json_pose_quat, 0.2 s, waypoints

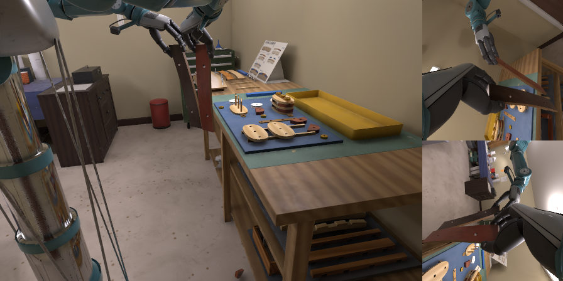R 482 -69 1199, 53 31 -79, -22 95 22, 39, tips 16 21 124, 19 79 125, 4 71 126. L 473 78 1196, 47 -14 -87, -31 90 -31, 38, tips 16 -19 124, 20 -78 125, 5 -65 123. Base. Camera 80 -699 1266, 50 76 -41, 82 -56 -5
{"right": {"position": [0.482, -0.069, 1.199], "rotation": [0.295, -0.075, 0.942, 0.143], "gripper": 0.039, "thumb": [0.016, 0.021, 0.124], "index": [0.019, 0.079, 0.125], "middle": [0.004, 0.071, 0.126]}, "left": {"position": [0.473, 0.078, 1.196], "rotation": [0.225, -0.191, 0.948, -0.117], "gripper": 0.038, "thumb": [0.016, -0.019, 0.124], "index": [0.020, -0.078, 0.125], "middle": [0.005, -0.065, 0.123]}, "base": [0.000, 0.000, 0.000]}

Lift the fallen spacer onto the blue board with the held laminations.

{"right": {"gripper": 0.024, "thumb": [0.019, 0.052, 0.115], "index": [0.020, 0.050, 0.117], "middle": [0.005, 0.069, 0.125]}, "left": {"gripper": 0.022, "thumb": [0.020, -0.047, 0.117], "index": [0.020, -0.051, 0.118]}}
